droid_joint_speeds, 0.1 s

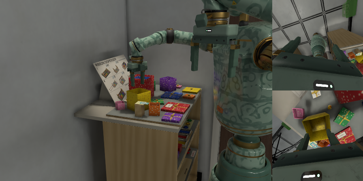R joints 110 53 -107 98 126 -99 131, 505 -299 166, 1 -1 -100, -84 -54 0, 59. L joints 143 72 -104 110 -126 147 -168, 378 379 368, 1 0 -100, 50 -86 0, 110. Torso joints 316. Base. Camera 664 1003 502, -11 -95 -28, -99 12 -3

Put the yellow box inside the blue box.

[-0.07, -0.01, -0.02, 0.00, -0.08, 0.06, 0.05, 0.47, 0.01, 0.01, 0.00, 0.01, 0.00, 0.01, 0.00, 0.00, 0.000, 0.000, 0.000, 0.00]
